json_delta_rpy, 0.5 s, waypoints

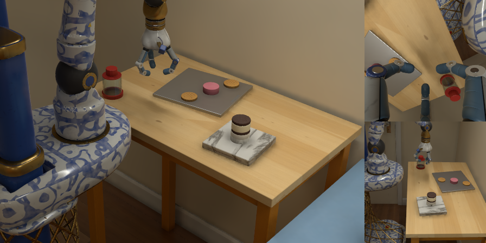R 378 21 142, -1 0 -100, -47 89 0, 48, tips 0 -32 134, 27 16 132, -27 16 133. Base. Camera -833 -1160 983, 64 57 -52, 67 -74 2

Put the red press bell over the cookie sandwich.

{"arm": {"position": {"x": -16.1, "y": 182.4, "z": -17.5}, "rotation": {"roll": 0.4, "pitch": -0.2, "yaw": 10.7}, "thumb": {"thumb_x": 0.0, "thumb_y": 0.0, "thumb_z": -0.8}, "index": {"index_x": -0.1, "index_y": -0.1, "index_z": 0.5}, "middle": {"middle_x": 0.2, "middle_y": 0.0, "middle_z": 0.0}}}
